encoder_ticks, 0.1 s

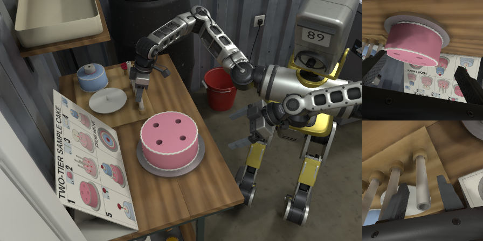R joints 55 129 -50 111 -79 82 -128, 219 -582 111, 13 -24 -96, 88 48 0, 46. L joints 145 5 -113 117 -82 12 -129, 301 -180 156, 20 -75 -63, 96 29 -4, 110. Torso joints 247. Base. Camera 930 -42 862, -62 -32 -72, -42 91 -4
2676,3520,1474,3311,1153,2985,587,46,3698,2107,766,3378,1116,2188,578,110,247,0,0,2048

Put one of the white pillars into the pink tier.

2676,3520,1474,3311,1153,2986,587,6,3698,2107,766,3378,1116,2188,578,110,247,0,0,2048
